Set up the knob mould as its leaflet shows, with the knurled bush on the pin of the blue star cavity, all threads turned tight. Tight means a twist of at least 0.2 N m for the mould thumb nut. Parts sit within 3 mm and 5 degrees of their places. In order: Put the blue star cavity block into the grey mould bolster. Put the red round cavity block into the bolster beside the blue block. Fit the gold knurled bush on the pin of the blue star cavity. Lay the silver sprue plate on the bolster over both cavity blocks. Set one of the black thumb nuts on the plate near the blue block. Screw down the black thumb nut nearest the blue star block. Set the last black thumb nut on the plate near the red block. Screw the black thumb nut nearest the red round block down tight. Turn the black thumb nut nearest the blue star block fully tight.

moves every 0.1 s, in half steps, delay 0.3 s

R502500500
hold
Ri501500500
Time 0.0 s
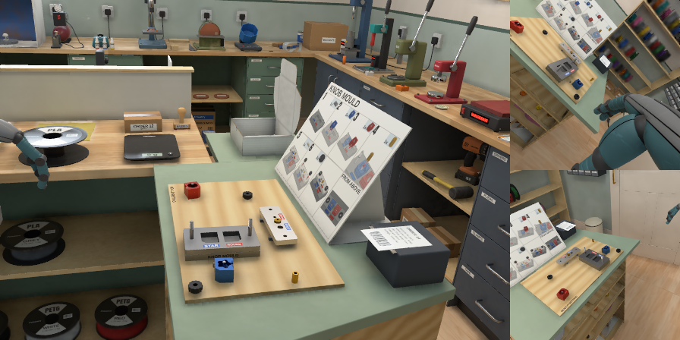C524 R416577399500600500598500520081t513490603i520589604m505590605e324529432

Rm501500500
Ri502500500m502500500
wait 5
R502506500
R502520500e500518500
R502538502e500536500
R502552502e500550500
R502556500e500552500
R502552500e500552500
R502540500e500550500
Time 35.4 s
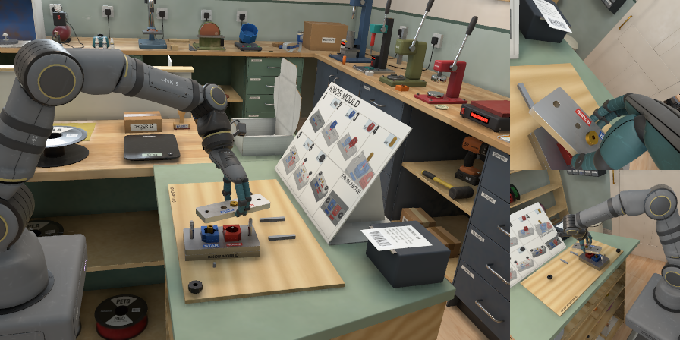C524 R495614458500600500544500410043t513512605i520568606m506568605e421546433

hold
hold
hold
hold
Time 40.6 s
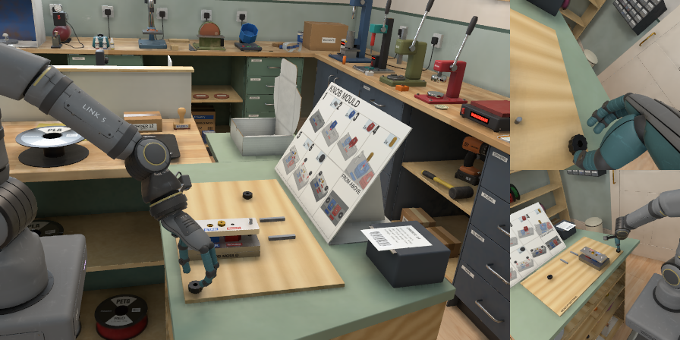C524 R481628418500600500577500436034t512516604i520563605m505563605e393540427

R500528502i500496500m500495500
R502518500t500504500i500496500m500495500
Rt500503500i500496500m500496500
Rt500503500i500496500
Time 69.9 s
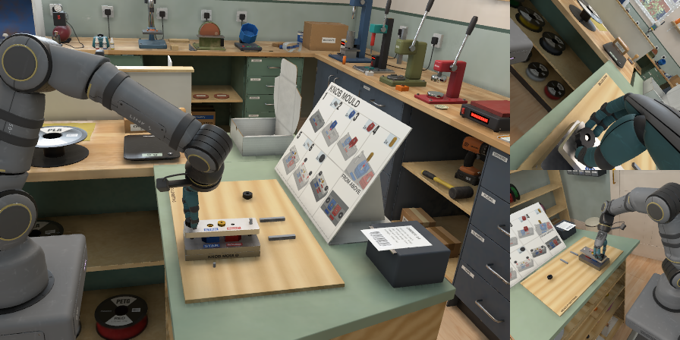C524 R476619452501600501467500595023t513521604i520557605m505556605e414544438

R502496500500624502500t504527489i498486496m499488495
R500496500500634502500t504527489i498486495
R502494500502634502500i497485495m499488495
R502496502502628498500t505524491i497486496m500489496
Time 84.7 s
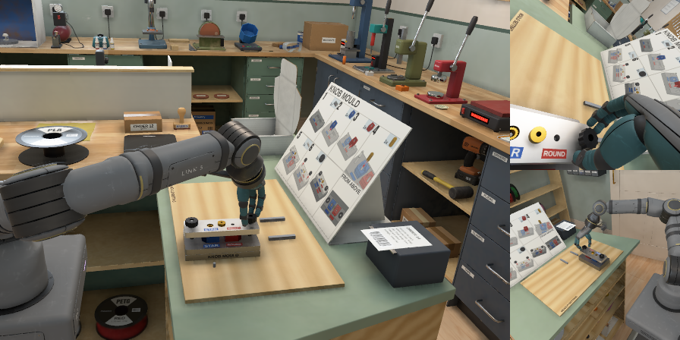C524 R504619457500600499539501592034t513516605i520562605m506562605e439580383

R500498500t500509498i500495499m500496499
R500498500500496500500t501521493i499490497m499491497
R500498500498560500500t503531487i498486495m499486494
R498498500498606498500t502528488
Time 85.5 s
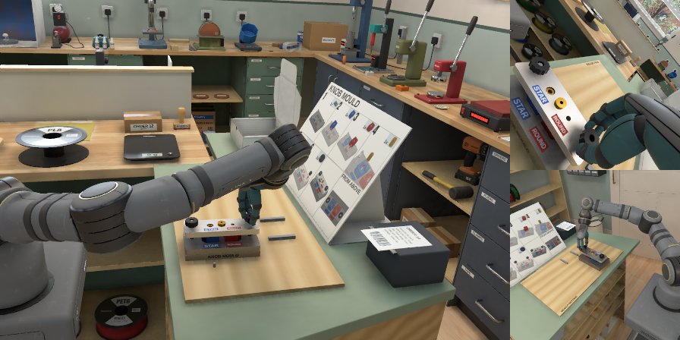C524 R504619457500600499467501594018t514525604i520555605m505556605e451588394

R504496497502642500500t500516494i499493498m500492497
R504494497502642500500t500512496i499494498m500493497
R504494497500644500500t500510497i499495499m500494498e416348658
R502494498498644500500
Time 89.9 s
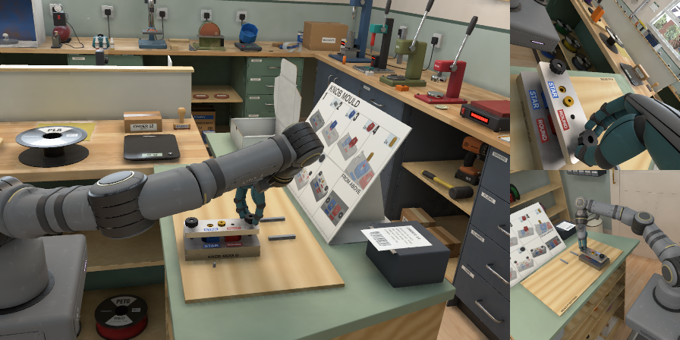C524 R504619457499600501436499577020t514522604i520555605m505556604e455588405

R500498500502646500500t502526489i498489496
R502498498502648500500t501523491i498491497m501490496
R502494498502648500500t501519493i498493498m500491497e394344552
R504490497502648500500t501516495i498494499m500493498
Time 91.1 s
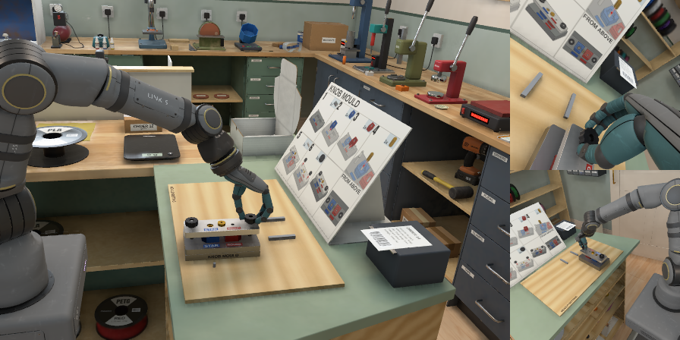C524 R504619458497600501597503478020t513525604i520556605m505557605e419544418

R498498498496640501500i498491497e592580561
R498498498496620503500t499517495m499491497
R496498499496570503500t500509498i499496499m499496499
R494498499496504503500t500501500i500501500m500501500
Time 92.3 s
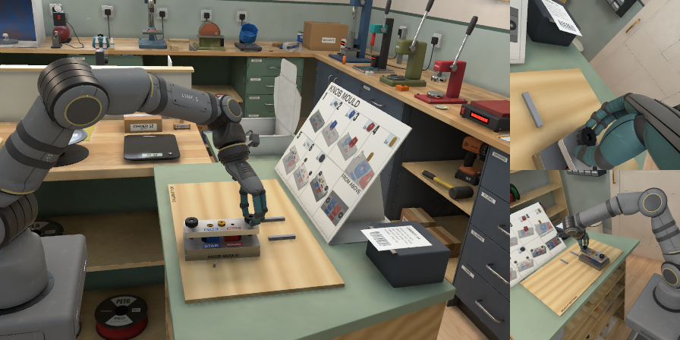C524 R504619457499600501562501422026t514521605i520559605m506559605e431550424

R504496497504352497500m499501500e514542360
R505496497505352497500
R503496495505352497500
R502500498505352497500
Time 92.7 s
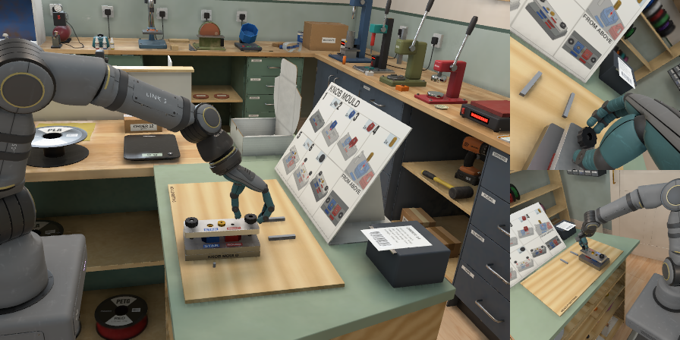C524 R504619457497600499600503500033t513516605i520562605m506562605e417544415

R502504500504352499500
R500504502504352499500
R500504502502352502500t500505500i500496500m500496500e608612549
R500502502502352500500
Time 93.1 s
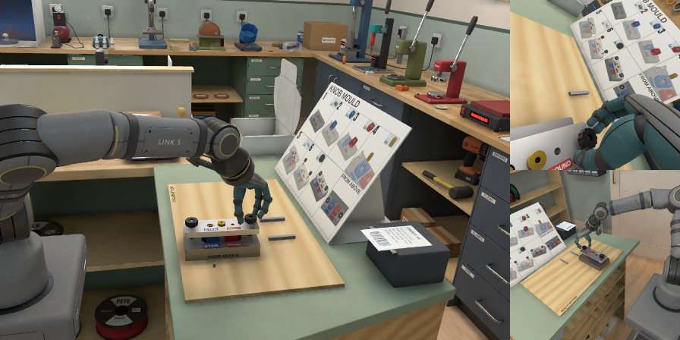C524 R504619457499600498563502577034t513516604i520562605m505563605e429564387

R500500502500362500500t500505500i500496500m500496500
R500498502500380500500t500504500i500496500m500496500
Rt500503500i500496500m500496500
R498498500498496500500t500501500i500501500m500501500
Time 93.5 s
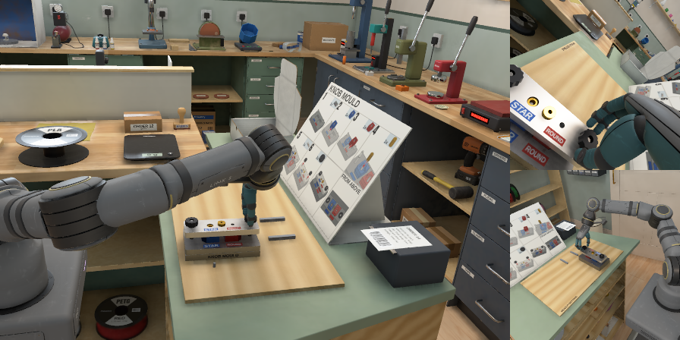C524 R504619457500600500491500600030t513518604i520560605m505561605e447585391

R498500500498562500500t500509498i499499500m500498499e470492435
R498500500498610500500t501520493i499493498m500493497
R498500500500634500500t503530487i498487496m500487495e417460386
R498500500500644500500t504529487i499487496m500487495
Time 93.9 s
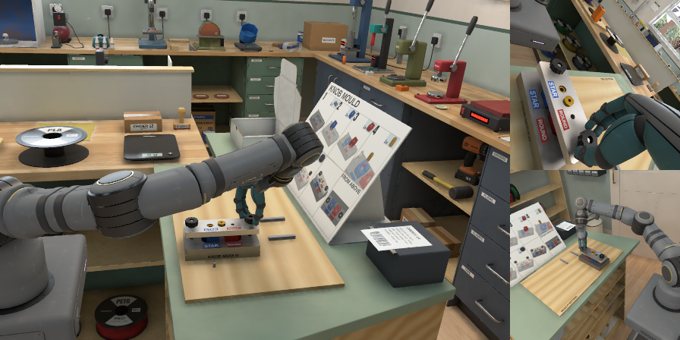C524 R504619457499600500436499577023t514521605i520556605m505557605e455588405

R498498500502648500500t504529487i498486495m499486494
R500496500502648500500t503528488e392370492
R502494500502648500500t503526490i498488496m499487495
R504490499500648500500t503523491i499489497m500488496
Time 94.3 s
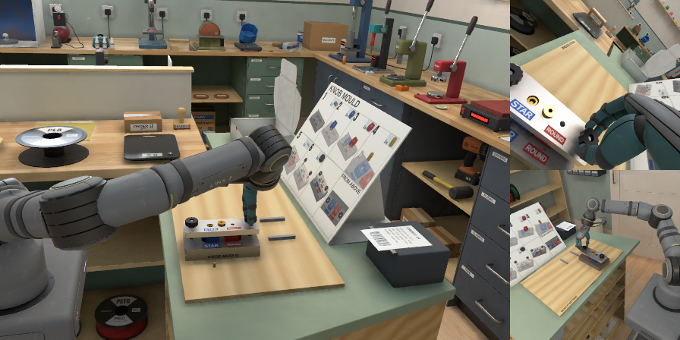C524 R504619457500600499503501600018t513525604i520555605m505556604e443582387

R504492499500648500500t502520492i499490497m501490496
R502494500500648500500t502518494i499492498m501491497e432398684
R500494500500648498500t501515495i498493498m500493497
R498496498499650496500t501513496m500493498
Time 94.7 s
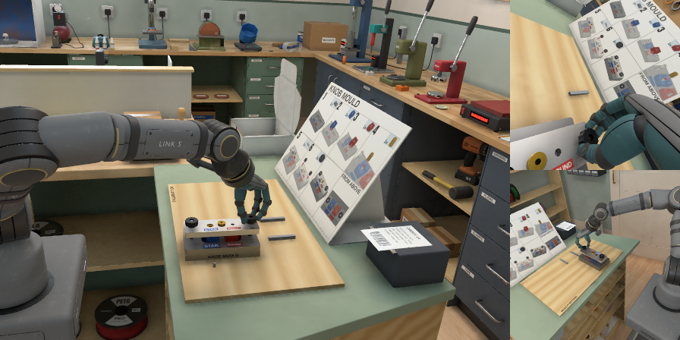C524 R504619457499600499572502569018t513525604i520555605m504556604e425557393

R498498498497650496500t501512497i499494499e567524556
R498500498497650496500t501514496i499492498m500492497
R498500498496650499500t501516495i499491497m499490496
R498500498496650501500m499491497e608576557
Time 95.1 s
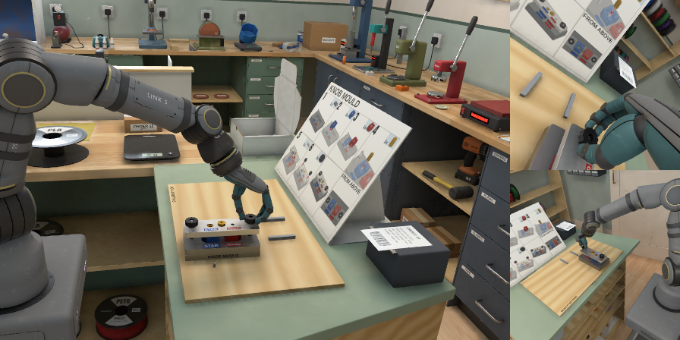C524 R504619457497600500599503488019t513525604i520556605m505557605e418544419

R498500498496638503500t501515495i499493498m499492497
R498500498498618502500
R498498498498584500500
R498498498498548500500t501517495i498492498
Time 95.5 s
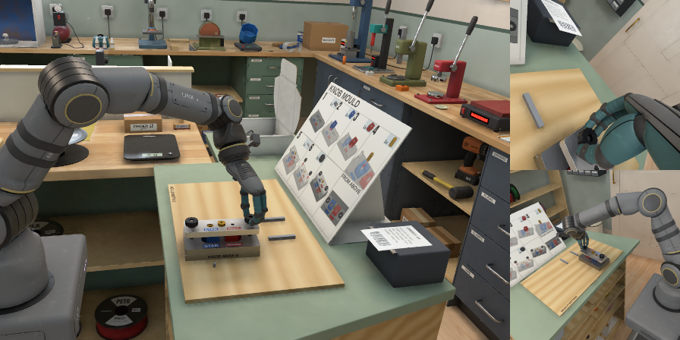C524 R505619458500600501553501415019t513524604i520556605m505556605e435553427

hold
Rt501518494i498491498m500491497
hold
Rm500492497
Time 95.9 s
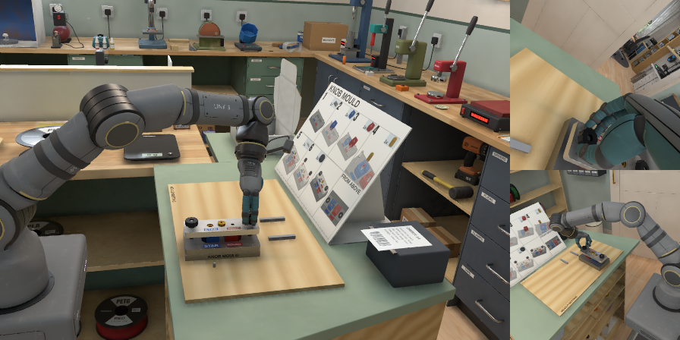C524 R505619458500600500487500401019t514524604i520556605m505556605e445564435

R498498498500482500500t500509498i499496499m500496499
R495500497502454500500t499500500i500500499m499500500
R495498497502418498500t500499500i500501500m500501500e453444459
R495498497502384498500t499499500i500502500m500502500
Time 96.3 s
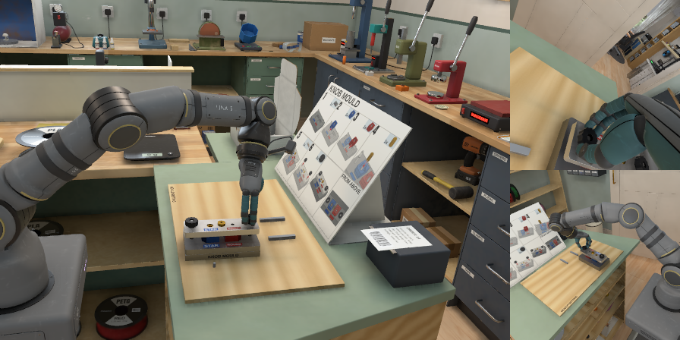C524 R505619458499600500484500401019t514524604i520556605m505556605e445564435

R498496498500362498500t499499500i500502500m500503500
R498496498500354500500t499498500i500503500m500503500e396428444
R500496498498352500500t499494500i500505500m500504500
R504494497500352500500i500503500
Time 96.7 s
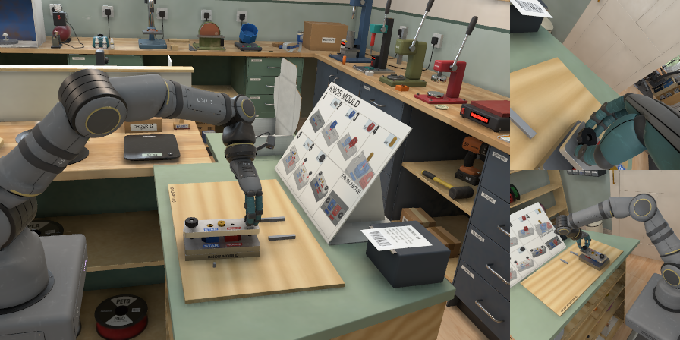C524 R504619457500600501524501403023t515522605i520558605m505557605e439556430

R504494497500352498500t499496500i500502500m500503500e420470457
R504494497500354498500
R503494495502358498500e510532371
R505496495504360497500
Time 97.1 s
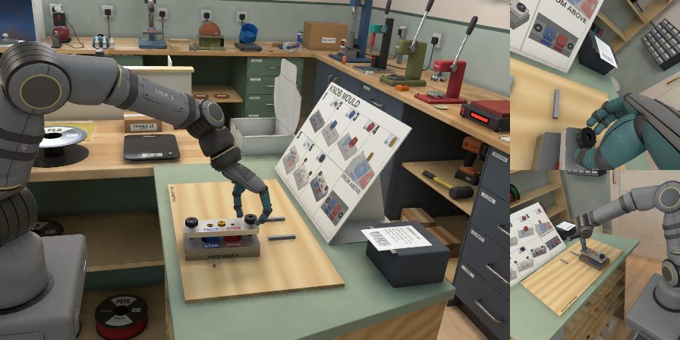C524 R504619457499600500594501467032t513517605i520562605m505561605e421545421

R505498495505360497500
R502500498504356497500
R500504500504354497500
R500506500502352500500
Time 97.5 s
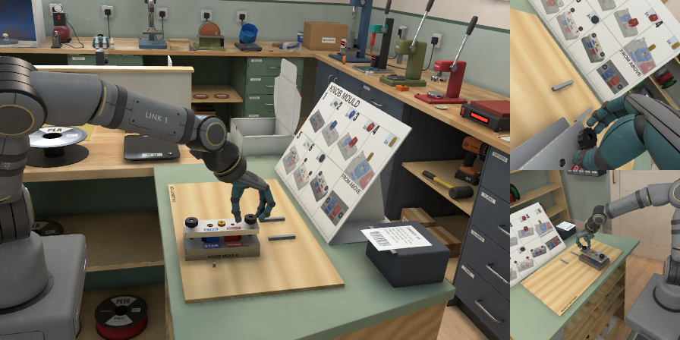C524 R504619457499600499587502550034t513516605i520562605m505563605e420548403

R500504500502352500500t500506500i500496500m500496500e609620535
R500502502500350500500t500507500i500495500m500495500
R500500502500358500500i500495500
R500500502500376500500t500504500i500495500m500495500
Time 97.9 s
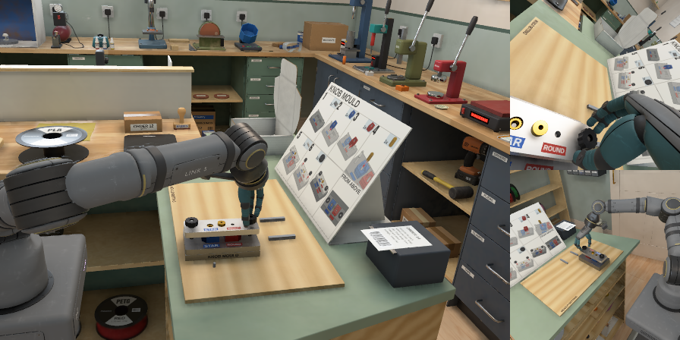C524 R504619457500600499529500596034t513516605i520562605m505563605e437575384

R500498500500418500500t500502499i500499500m500499500
R498498500500482500500t501513496i499495498m500495498
R498498500498548500500t501524491i498490497m500491496e477494450
R498498500498602500500t502529488i498487496m500488495
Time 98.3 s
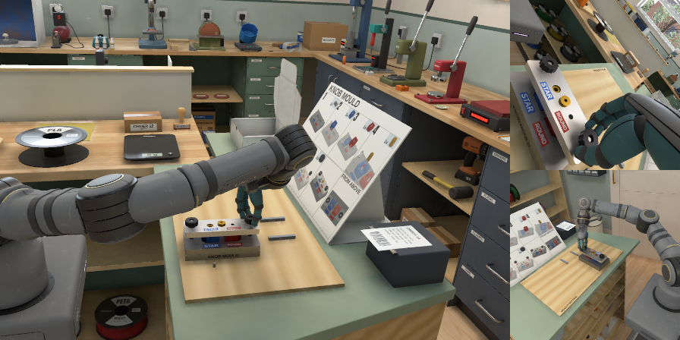C524 R504619457500600501447499585023t513522605i520557605m505558605e453587400

R498498500500630500500t502525490i499490497m500490496
R498498500500644500500i499489497m500489496e402436402
R500498500502646500500t502525490m499488496
R502496498502648500500t502524491
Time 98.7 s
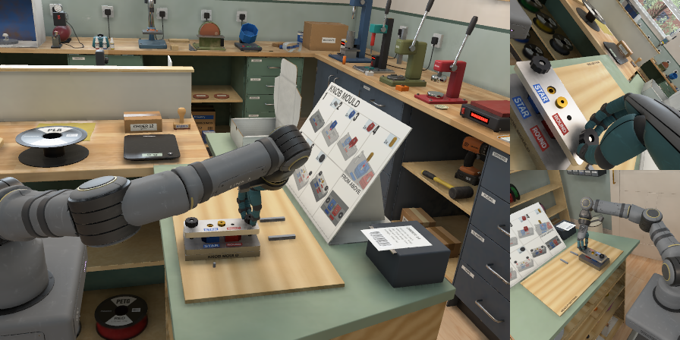C524 R504620457500600500457500590019t513524604i520555605m505556604e451586397

R504492497502648500500t502521492i498491497m499490496
R504488497502648502500t501517494i498492498m500492497
R506490499502648500500t500513496i499494498m500493497
R504494499500648500500t500511497i499494498m500494498e427394689
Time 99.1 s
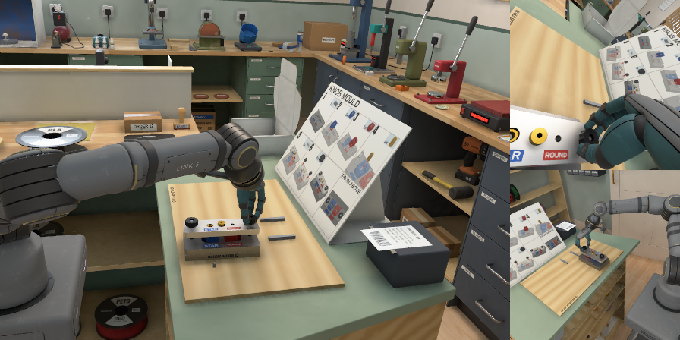C524 R504620457500600499552501586018t513525604i521555605m505557605e434572384

R504494497500648498500t500510497
R502496498499648496500t500511497
R499496496499650496500t500514496i498493498m500492497
R497498496497650496500t501518494i498491498m500490497e592540542
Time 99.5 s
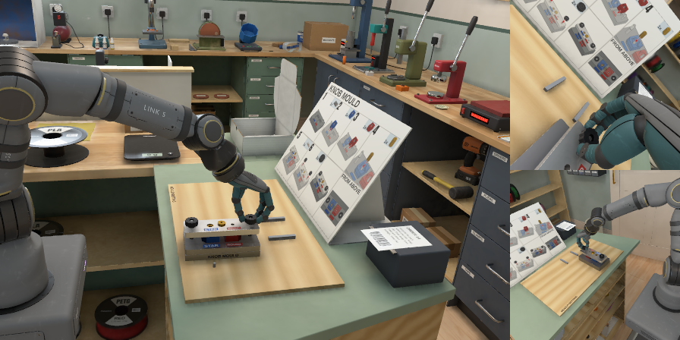C524 R504620458498600500597502525019t513525604i520556605m505557605e418546409

R497498496498650498500i498490497m500490496
R497498496496650501500
R497498496496644503500t499518494i499491497m500492497
R498498498496624503500t499517494
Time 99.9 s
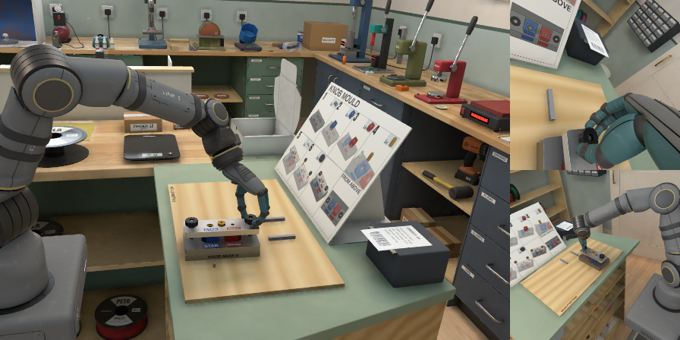C524 R505620458500600502574501433019t514525604i520556605m505556605e424547423

R498498498496584503500t499511497i499495499m500496499
R496498499498518502500t500502500i499500500m500499500e513516505
R496498499500452502500t501500500i500501500m500501500
R493496497500398500500t501499500i500502500m500501500
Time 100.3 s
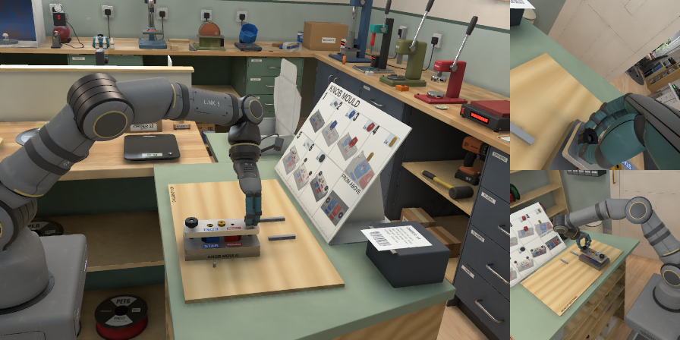C524 R505620458501600501509501400019t514524604i520555605m505556605e441559432

R496494499498368500500t500499500i500502500m500502500e415426444
R496494499498356498500t499498500i500503500m500503500
R500494500498352500500t499494499i500505500m500505500
R502494500498350500500t498494499
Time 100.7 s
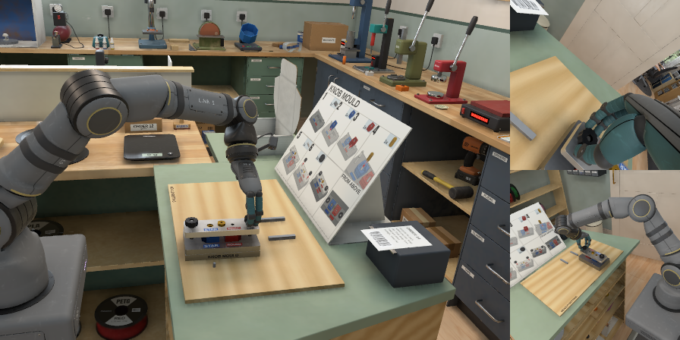C524 R505620457501600501520501402023t515522605i520557605m505557605e439557430

R504492499500350500500t498496499e414466461
R504492497500354498500t498499500e451488439
R504494497502356498500e499522388
R504496497501358496500
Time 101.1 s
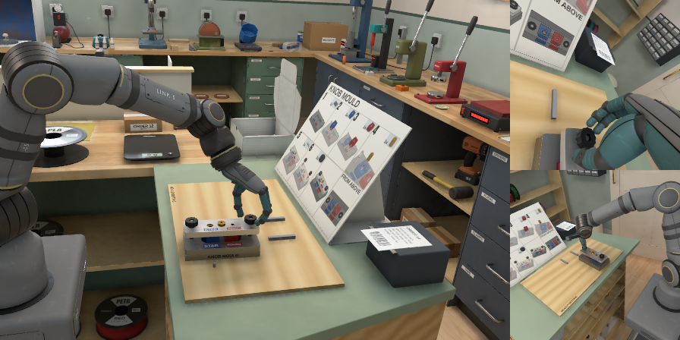C524 R504619457499600500593501462033t514516604i520562605m505562605e422545422

R504496497503358495500
R504498497503356495500
R502502500504354497500
R502506500502352500500
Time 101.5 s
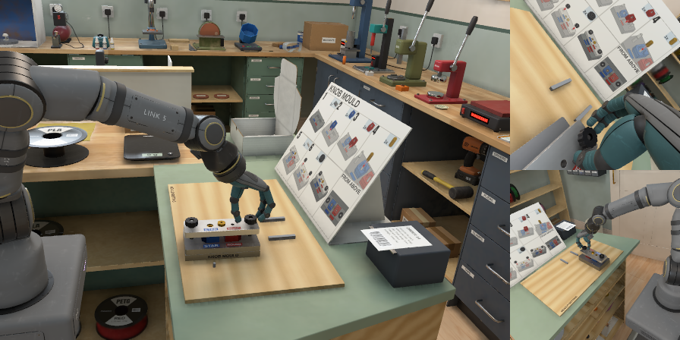C524 R504619457498600499589502546034t513516604i520562605m505562605e419547406

R500506502502352502500t500503500i500497500m500497500e614632519
R500504502500350500500t500505500i500496500m500496500
R500502502500356500500i500496500m500496500
R500500502500372500500t500504500i500496500m500496500
